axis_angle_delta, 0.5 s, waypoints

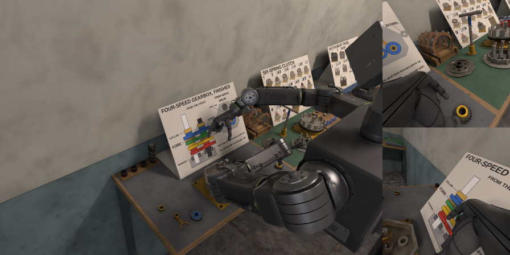R 557 -69 152, -27 33 -91, 77 63 0, 48, tips 13 -2 105, 13 81 105, 6 36 62, -9 34 55, -18 33 50. L 384 -255 49, -15 -40 -91, -94 35 0, 21, tips 12 -16 105, 12 -62 106, 6 -37 62, -8 -33 55, -18 -33 50. Base. Camera -58 611 825, 62 -54 -57, -64 -77 3

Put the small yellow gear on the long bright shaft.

right position: 0.0 0.1 0.0; rotation: -0.20 0.03 -0.98 0.8; gripper: 4.8; thumb: 0.0 0.0 0.0; index: 0.0 0.0 0.0; middle: 0.0 0.1 -0.1; ring: 0.0 0.0 0.0; little: 0.0 0.0 0.0
left position: -0.5 -1.1 -2.2; gripper: 2.4; thumb: 0.0 0.2 0.0; index: 0.0 -0.2 0.0; middle: 0.0 0.0 0.0; ring: 0.0 0.0 -0.1; little: 0.0 0.0 0.0
base: 0.0 0.0 0.0
